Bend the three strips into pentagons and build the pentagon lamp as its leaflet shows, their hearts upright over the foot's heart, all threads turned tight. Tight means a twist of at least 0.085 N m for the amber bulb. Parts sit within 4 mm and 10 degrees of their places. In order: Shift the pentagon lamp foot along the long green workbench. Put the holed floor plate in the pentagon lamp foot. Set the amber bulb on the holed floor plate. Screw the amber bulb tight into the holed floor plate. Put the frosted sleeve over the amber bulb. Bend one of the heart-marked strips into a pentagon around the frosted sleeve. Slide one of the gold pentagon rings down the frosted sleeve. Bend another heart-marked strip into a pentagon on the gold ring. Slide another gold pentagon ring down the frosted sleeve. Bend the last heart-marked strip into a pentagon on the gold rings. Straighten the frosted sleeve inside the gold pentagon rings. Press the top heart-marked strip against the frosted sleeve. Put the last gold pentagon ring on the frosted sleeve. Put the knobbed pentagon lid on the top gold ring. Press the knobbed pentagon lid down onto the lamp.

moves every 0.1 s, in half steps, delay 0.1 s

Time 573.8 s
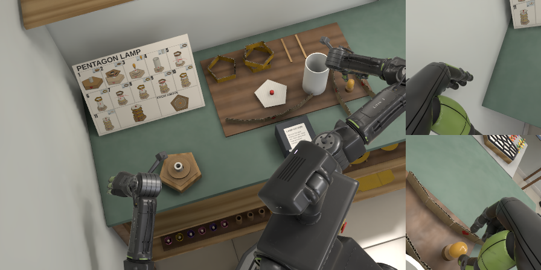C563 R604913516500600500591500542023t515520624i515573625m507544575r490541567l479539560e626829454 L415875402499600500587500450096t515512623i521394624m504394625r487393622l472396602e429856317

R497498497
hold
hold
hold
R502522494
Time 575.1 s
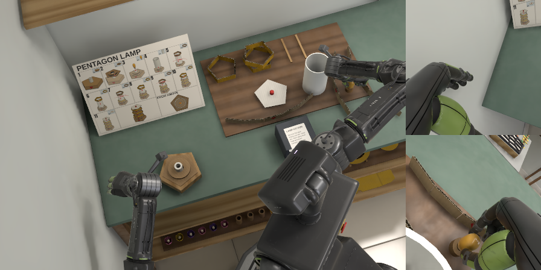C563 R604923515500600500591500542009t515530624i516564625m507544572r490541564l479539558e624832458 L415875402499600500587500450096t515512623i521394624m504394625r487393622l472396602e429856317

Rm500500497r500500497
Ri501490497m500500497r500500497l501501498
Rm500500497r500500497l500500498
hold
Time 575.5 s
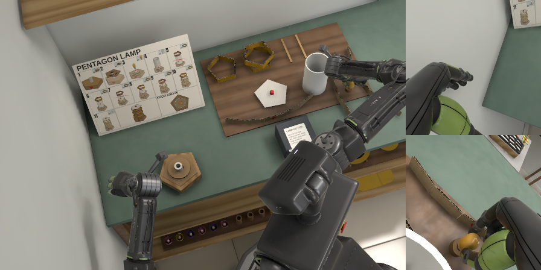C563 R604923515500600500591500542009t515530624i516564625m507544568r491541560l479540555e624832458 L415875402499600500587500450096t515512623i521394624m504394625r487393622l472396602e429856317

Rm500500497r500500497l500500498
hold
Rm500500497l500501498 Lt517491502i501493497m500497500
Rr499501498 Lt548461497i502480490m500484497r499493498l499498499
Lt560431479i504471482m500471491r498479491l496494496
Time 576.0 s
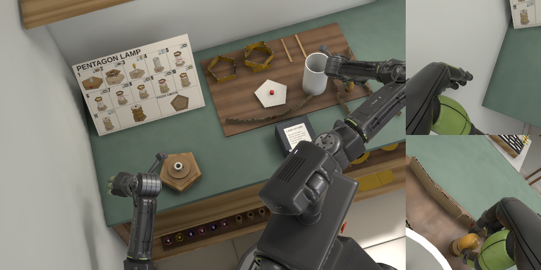C563 R604923515500600500591500542009t515530624i516564625m507544564r490541557l479540552e624832458 L415875402499600500587500450096t534502625i522388622m504389625r487392621l472395602e429856317

Rm500501499l500501499 Lt539411459i505469476m500462481r496474486l492488490
Lt500419455m500470481r496472481l491486487
Rr500502499 Lt481449470m500484488l492487486
Lt482479489i501497496r499494495l495493493
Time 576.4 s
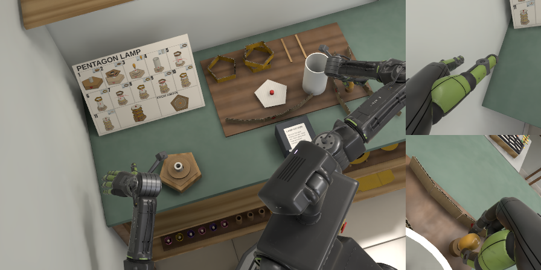C563 R604923515500600500591500542009t515530624i516564625m507545563r490542556l478541551e624832458 L415875402499600500587500450035t568405578i526361602m504350605r483359602l463383592e429856318

Lt490495500i501499499m501509507r500503502
Lt493505508i502508507m501550522r501525515l500506505
Lt488513514i503517513m501598501r504576512l506544517
Lt480519515i502520514m501596458r507598474l515577496
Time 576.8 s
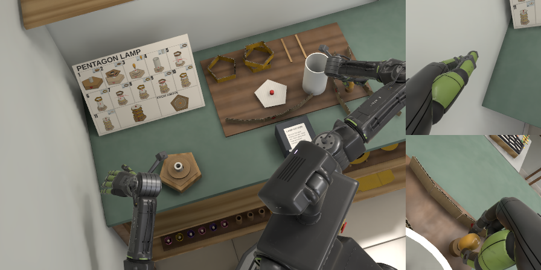C563 R604923515500600500591500542009t515530624i516564625m507545563r490543556l478541551e624832458 L415875402499600500587500450004t554405585i528370611m505401626r484389618l462392599e429856317

Lt478516510i501516510m501560442r506574442l515573462
Lt486509503i500508504l519537452
Lt493503499l507506470
Lt499503502i500501500m500500493r500499494l499499488
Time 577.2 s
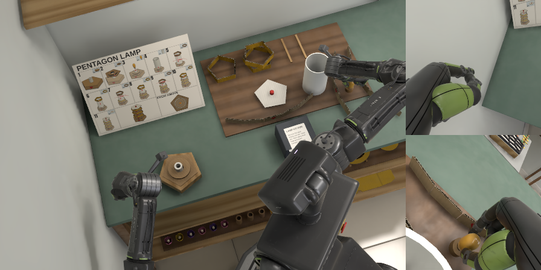C563 R604923515500600500591500542009t515530624i516564625m507545563r490543556l478541551e624832458 L415875402499600500587500450000t534419593i528390622m506461569r490463561l479464560e429856317

Lt500503502m500499495r500500498l500499496
Re508514494 Lt500502501r500500498l500499497
Re514528489 Li501497498
Re514532487 Lt499500499i501497498l500500499
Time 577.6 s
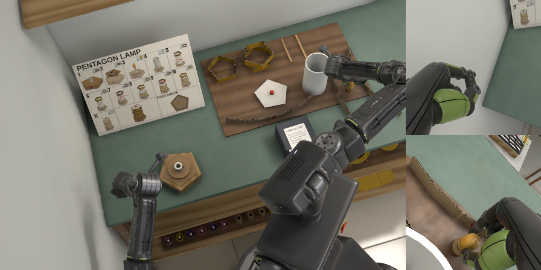C563 R604923515500600500591500542009t515530624i516564625m507545563r490543556l478541551e626835456 L415875402499600500587500450000t533422595i528393624m506460564r490463559l478462555e429856317

Re512534489
Re512536487
Re512538487
Re510536488
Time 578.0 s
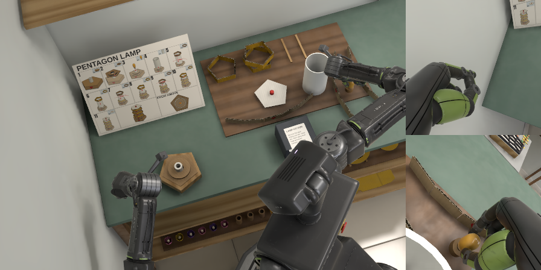C563 R604923515500600500591500542009t515530624i516564625m507545563r490543556l478541551e629843453 L415875402500600500587500450000t533422594i528393624m506460564r490463558l478463555e429856317

Re505524491
hold
hold
hold
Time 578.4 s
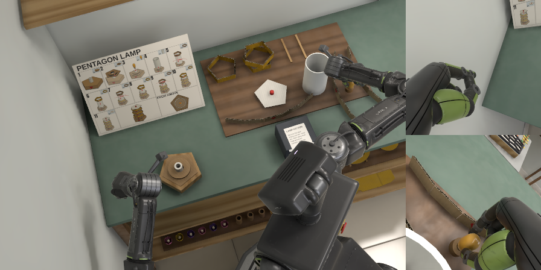C563 R604923515500600500591500542009t515530624i516564625m507545563r490543556l478541551e630846452 L415875402499600500587500450000t533422594i528393624m506460564r490463558l478463555e429856318

hold
R501478496 L521528506501518502500
R497454495 L542556514503536503500
R479434486500486500500 L551572517505546504500
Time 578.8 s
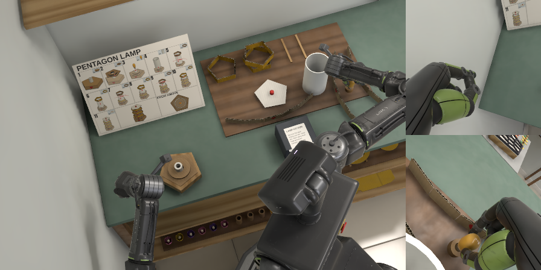C563 R603917515500600500590500543009t515530624i516564625m507545563r490543556l478541551e630845451 L421883404498600501577503436000t532422594i528393624m506460564r490463558l478463555e429860316

R462420474500470500500e517492470 L553576518507550504500
R447416468500462500500e515494471 L553578518507550504500
R435418466497458503500 L553578518507550504500
R426428468489456509500 L551580519508550502500
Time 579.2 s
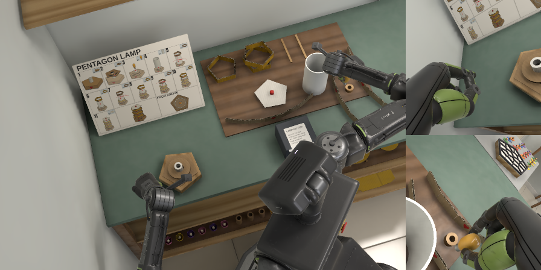C563 R593901509499600500577501564009t515530624i516564625m507545563r490543556l478541551e634843445 L431898408496600506551507414000t532422594i528394624m506460564r490463558l478463555e433870310

R420434468483456516500 L548582520508550502500
R413442468478456518500 L543582517508548502500e514530487
R407448468476456518500 L540582514506546500500
R401456469477456514500e470512552 L524572509506536500500
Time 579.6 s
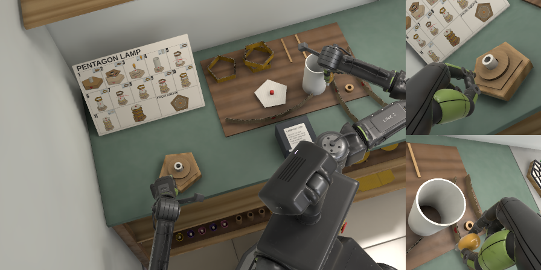C563 R574889501490598483550520584009t515530624i516564625m507545563r490543556l478541551e632843448 L441916413497599512516512402000t532422594i528394624m506460564r490463558l478463555e436878307

R399464468478456510500 L512558503504522499500
R395470467479456508500 L502532501502510499500
R393476466481458507500
R392482464484458504500
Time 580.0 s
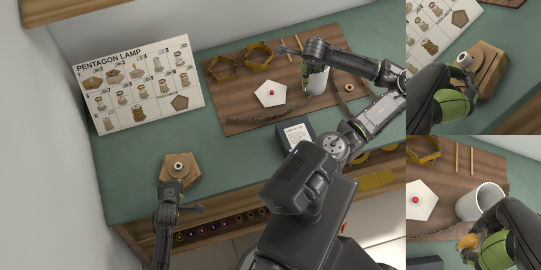C563 R552882493493594465519535592009t515530624i516564625m507545563r490543556l478541551e622844462 L442925414499599514506514401000t532422594i528394624m506460564r490463558l478463555e437880307

R394488462489456503500
R392494462493456502500
R393498460496456501500 L501498496
R394502458500458500500
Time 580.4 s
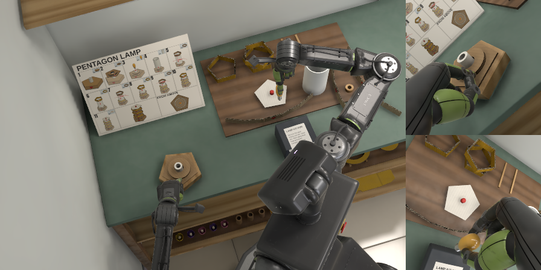C563 R529881485506591459488541590009t515530624i516564625m507545563r490543556l478541551e604843477 L442924414499599514506514401000t532422594i528394624m506460564r490463558l478463555e437880307

R394504458504458501500 L501498498
R394508456507456504500
R399510453510458507500e410500528
R400514452514458508500e412498524 Le500496500
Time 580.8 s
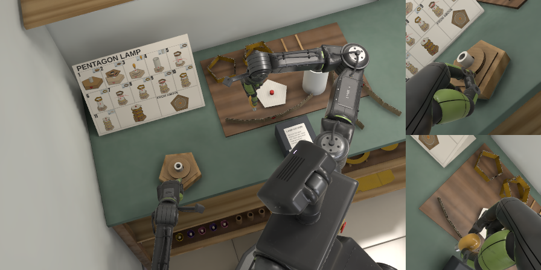C563 R506883476516593467459537583009t515530624i516564625m507545563r490543556l478541551e583844486 L442924414499599514506514401000t532422594i528394624m506460564r490463558l478463555e437880307

R402516450516460511500e412502516
R405522449517470513500e411508511
R407522448518480516500
R410526446520490518500
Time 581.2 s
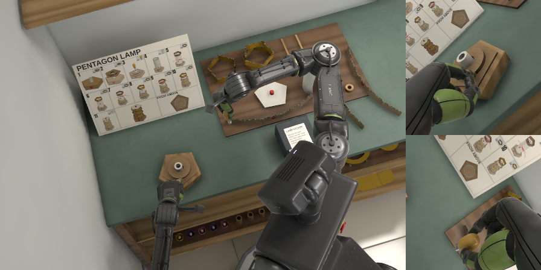C563 R485888466514597483437522574009t515530624i516564625m507545563r490543556l478541551e563845489 L442925414499599514506514401000t532422594i528394624m506460564r490463558l478463555e437880307

R410530444522498519500
R412532445522502519500
R415534443520502516500e395522475
R416538440511500512500e399520468
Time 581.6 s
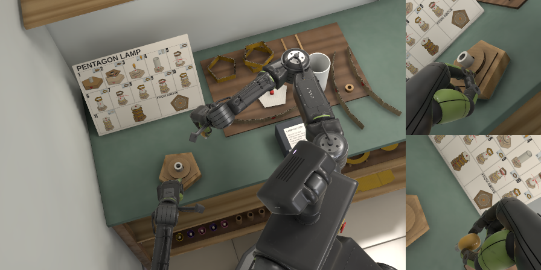C563 R464896455502600498435502576009t515530624i516564625m507545563r490543556l478541551e540850485 L442925414499599514506514401000t532422594i528394624m506460564r490463558l478463555e437880307

R421538441e407520462
R430536448
R442530456
R459524463
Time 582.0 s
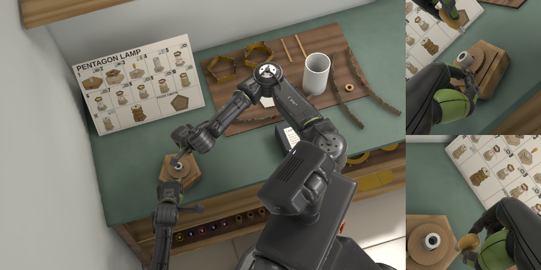C563 R449904444500600500435501576009t515530624i516564625m507545563r490543556l478541551e522854477 L442925414499599514506514401000t532422594i528394624m506460564r490463558l478463555e437880307

R469520470
R484510485
R495502494
hold
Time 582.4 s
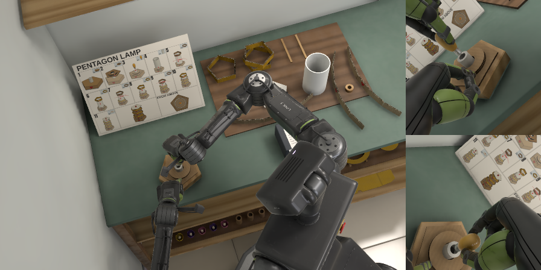C563 R444907440500600500435500576009t515530624i516564625m507545563r490543556l478541551e517856473 L442924414499599514506514401000t532422594i528394624m506460564r490463558l478463555e437880307

hold
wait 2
R504498501
L502496499
R504498501
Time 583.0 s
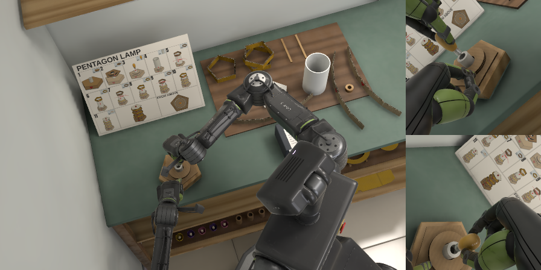C563 R444907440500600500435500576009t515530624i516564625m507545563r490543556l478541551e518856474 L442924414499599514506514401000t532422594i528394624m506460564r490463558l478463555e437880307

hold
hold
hold
L503502497
L504510493
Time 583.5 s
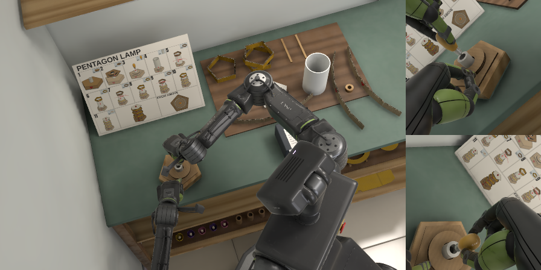C563 R444907440500600500435500576009t515530624i516564625m507545563r490543556l478541551e518856474 L442925413499599514506514401000t532422594i528394624m506460564r490463558l478463555e437880306

L505514491
L504510495
L502506499i500497498
L502506499i500497498
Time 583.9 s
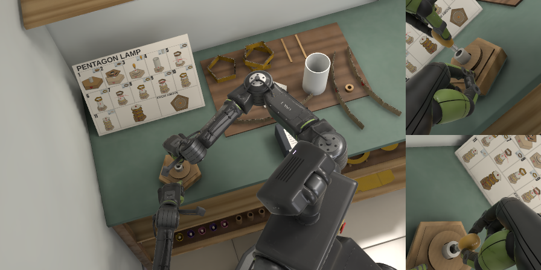C563 R444907440500600500435500576009t515530624i516564625m507545563r490543556l478541551e518856474 L443927412499599514506514401000t532422594i528393624m506460564r490463558l478463555e438881305

L502506499i500497497
L502506499
L502506501i501498497
L502504501i501499497
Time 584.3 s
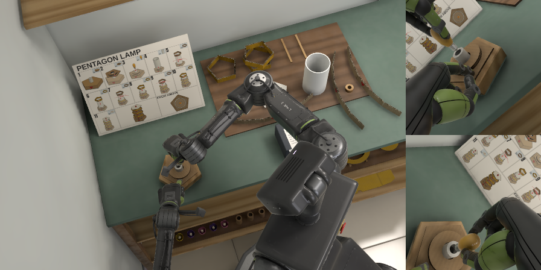C563 R444907440500600500435500576009t515530624i516564625m507545563r490543556l478541551e518856474 L443928412499599515506515401000t532422594i529389621m506460564r490463558l478463555e438882305

Li501500498
R502496499 Li501498498
Li500500501
Li500501501
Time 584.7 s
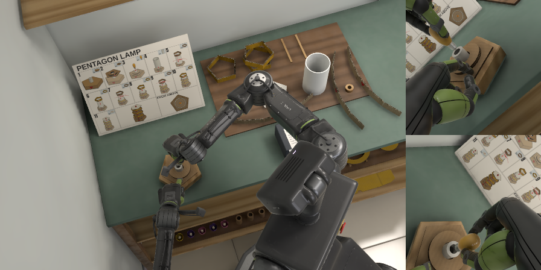C563 R444907440500600500435500576009t515530624i516564625m507545563r490543556l478541551e518856474 L443928412499599514506514401000t532422594i529388619m506460564r490463558l478463555e438882305

Li500502502
R503500497502500501500 L502500501
R502500492505500504500 L502504501i500502502
R502502492505500506500
R504504495503500503500 Li500500501
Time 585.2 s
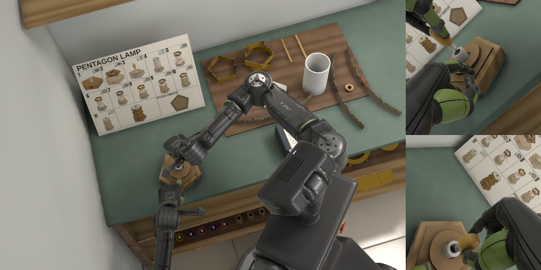C563 R444907439498600502435497576009t515530624i516564625m507545563r490543556l478541551e517857473 L443928413499599515506515401000t532422594i529389620m506460564r490463558l478463555e438882305

R502506499 L502506499i500503501
R502506499
R502508501
R502508501 Li500503502
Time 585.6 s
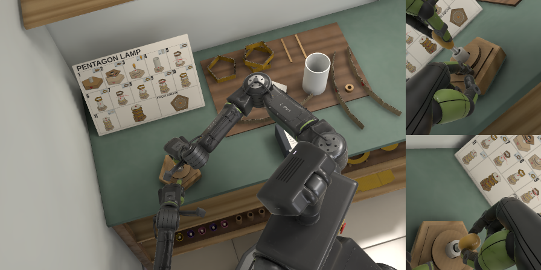C563 R445909439497600503435496576009t515530624i516564625m507545563r490543556l478541551e517858473 L443928413499599515506515401000t532422594i529389620m506460564r490463558l478463555e438882305

R502508501 L502506499i500504502
R502508499
R502496499
hold
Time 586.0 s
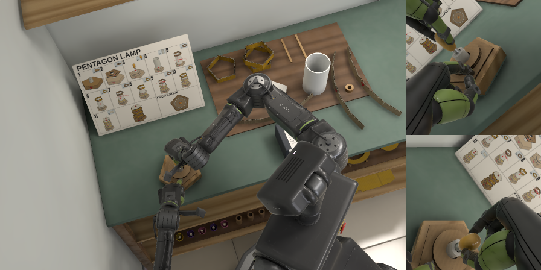C563 R445910439497600503435496576009t515531623i516564625m507545563r490543556l478541551e517858473 L443928413499599516506516401000t532422594i529389621m506460564r490463558l478463555e438882305

hold
Li499504502
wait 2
Ri501491498m500500501r500500501l500500501
Rt500498500i500502500m500500502 L501508498
Rt500495500i501505500m500500503r500499502l500499502 Li499505502
Rt495496500i505503500r500499502l501499502
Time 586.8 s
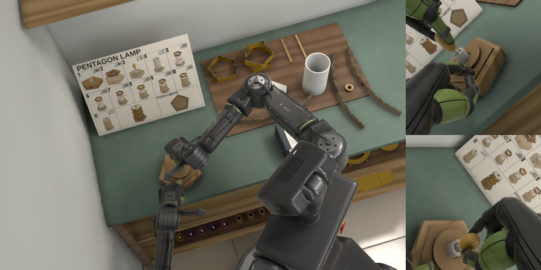C563 R445910439497600503435496576010t515530623i515566625m507545564r490543557l478541552e517858473 L443928413499599516506516401000t532422594i529389621m506460564r490463558l478463555e438882305

Rt489500500i510499500m500500502r500499502l501499502 L501508498496500501500
Rt485505500i513495500m500500502r500500502
Rt488507500i511493500l500500501 Li499505501
Rt496509500i504492499m500500502r500500502l500500501
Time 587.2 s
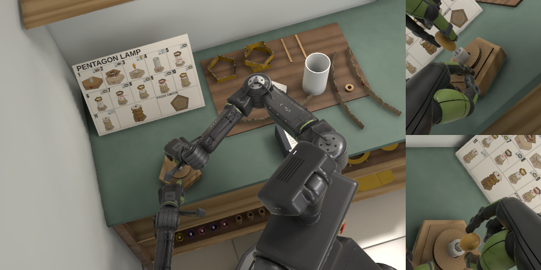C563 R445910439497600503435496576010t503529624i527565625m507545567r490542559l479540554e517858473 L443928413499599516506516401000t532422594i529389621m506460564r490463558l478463555e438882305

Rt505511499i497490498l500500501
Rt510513498i493488496
Rt511507499i494491497 Li499506502
Rm500500501l501500501 Li499507503
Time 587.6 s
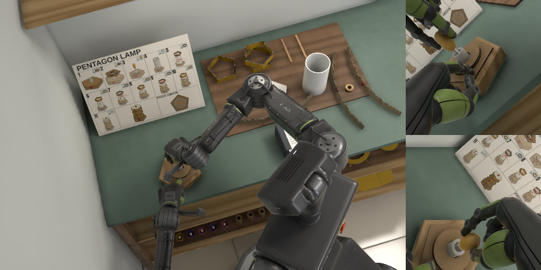C563 R445910439497600503435496576000t502537623i528558625m507545569r490542561l478540555e517858473 L443928413499599516506516401000t532422594i529389620m506460564r490463558l478463555e438882305

Rt511507499i496492497
Rt511508498i495492497
Rt512508497i494492496
Rt512509496i493491496
